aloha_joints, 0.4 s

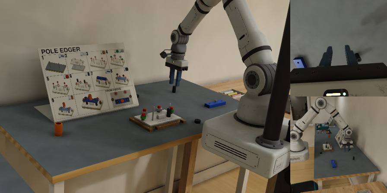R joints 14 36 104 0 41 81, 576 -129 81, -1 1 -100, 100 -10 -1, 32. Torso joints 510. Base. Camera -563 1262 614, 65 -68 -33, -70 -71 8
[0.247, 0.626, 1.811, 0.007, 0.711, 1.415, 0.29, 0.510, 0.000, 0.000, 0.000]

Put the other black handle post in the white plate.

[0.331, 0.775, 1.563, 0.001, 0.805, 1.335, 0.29, 0.510, 0.000, 0.000, 0.000]
